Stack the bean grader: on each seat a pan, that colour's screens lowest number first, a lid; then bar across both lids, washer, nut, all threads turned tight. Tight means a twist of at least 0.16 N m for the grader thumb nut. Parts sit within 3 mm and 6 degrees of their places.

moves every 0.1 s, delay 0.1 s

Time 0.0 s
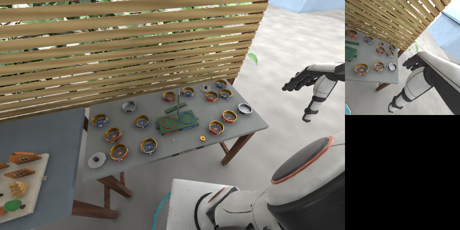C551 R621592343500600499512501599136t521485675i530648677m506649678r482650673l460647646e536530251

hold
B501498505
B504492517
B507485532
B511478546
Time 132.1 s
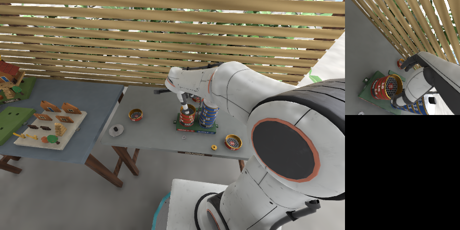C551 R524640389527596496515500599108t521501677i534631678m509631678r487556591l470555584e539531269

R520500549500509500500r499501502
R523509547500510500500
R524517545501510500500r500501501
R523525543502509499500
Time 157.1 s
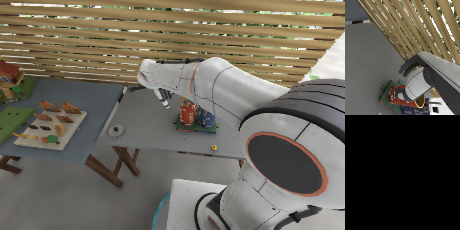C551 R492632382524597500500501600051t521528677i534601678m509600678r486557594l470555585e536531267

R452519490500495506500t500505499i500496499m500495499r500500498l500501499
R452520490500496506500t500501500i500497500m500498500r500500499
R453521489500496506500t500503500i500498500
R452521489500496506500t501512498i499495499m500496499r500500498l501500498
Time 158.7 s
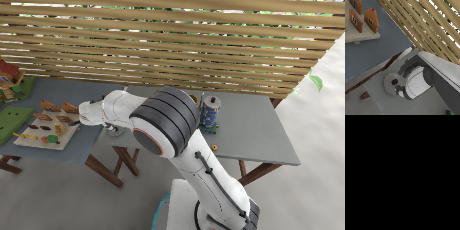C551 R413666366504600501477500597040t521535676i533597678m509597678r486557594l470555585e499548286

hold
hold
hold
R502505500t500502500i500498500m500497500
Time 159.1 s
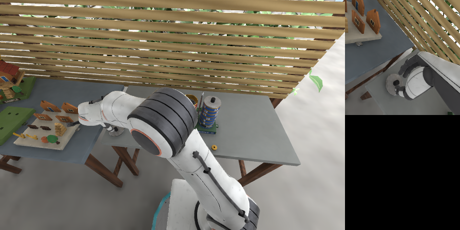C551 R412666366504600500476501597040t521535676i533597678m509597678r486557594l470555585e498549286

R502512500t500504500i500496500m500495500
R502517500i500496500m500495500
R502518500t500504500i500496500m500495500
R502516500t500503500i500496500m500495500
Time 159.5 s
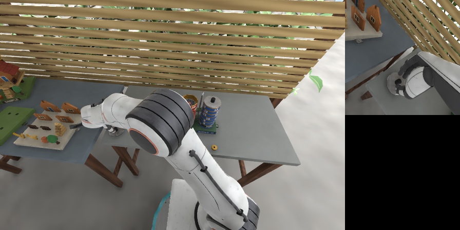C551 R412672366504600500476501597032t522539676i533593678m509592678r486557594l470555585e496550287

R502510499t500503500i500496500m500495500
R501504499t500503500i500496500m500495500
Rt500503500i500496500m500495500
Rt500504500i500496500m500495500
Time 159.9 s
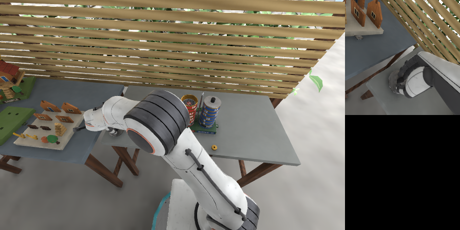C551 R412676366504600500476501597023t522543676i533588678m509586678r486557594l470555585e495552288

Rt499504500i500496500m500495500
Rt499504500i500495500m500495500
Rt500499500i500495500m500499500
Rt500499500i500495500
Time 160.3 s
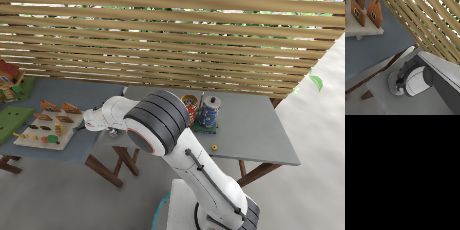C551 R412676366504600500476500597015t521546677i534583678m509582679r486557594l470555585e495552288

Ri500495500
Ri500495500
Rt500507498i499498499m500496498r500500499l500501499
Rt501512497i499498498m500494498r500500496l501500496
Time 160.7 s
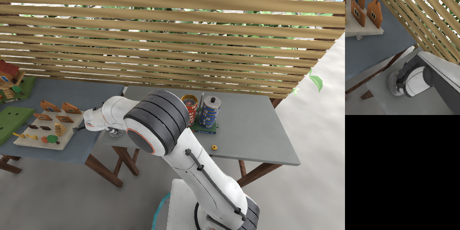C551 R412676366504600500476500597015t521544677i534578679m509582678r486557594l470555585e495552288

Rt501510498m500496499
Rt501510498i499497499m500495499r500500496l501501496
Rt501511497i499495498m499494497r500500496l501501496
Rr500500496
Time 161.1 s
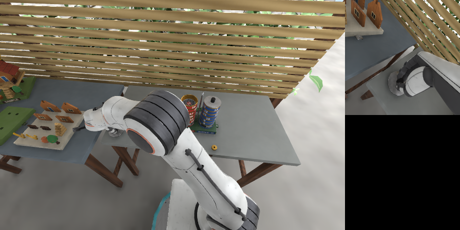C551 R412676366504600500476500597012t522546676i533580678m509581678r486557589l471556580e495552288

R501498500r500501496l500501497
R501492500t501511497r499501496l500500497
R503484500r499501496l500501497
R511474500500501500500t500512497r499501496l500501497
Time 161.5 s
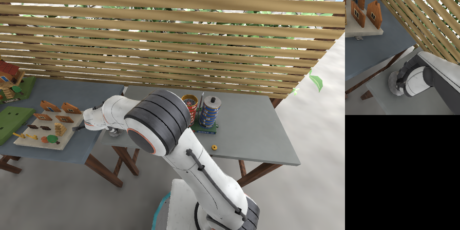C551 R412674366504600500476500597012t522547676i533579677m508581678r486558584l470557576e495552288

R522466502500502500500r500501497
R532463504500503500500t501514496i499494498m500493497r500502498l500501498
R540466505500504500500t501515495m500492496r500502498l500501498
R545470505500504500500t501516495i499493498m500491496l500501499
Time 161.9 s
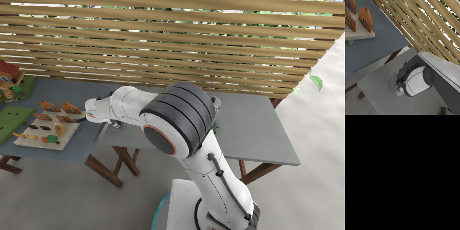C551 R423660368503600501479500598011t522547676i534579677m509581678r486559581l469558573e504544284

R546472505500504500500r499502499
R547473505499505499500i498493498
R547473506499505499500
R548474506500504499500
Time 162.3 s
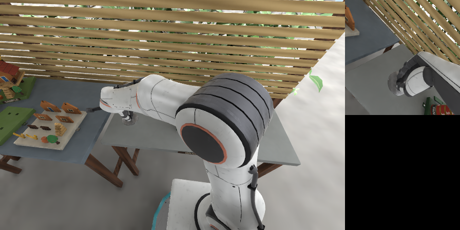C551 R442648370502600500486500599011t522547676i534579678m509581678r485561580l469559572e518536278

R548474506500504499500
R548474505499505499500
R548473505499505499500
R547474506500504499500
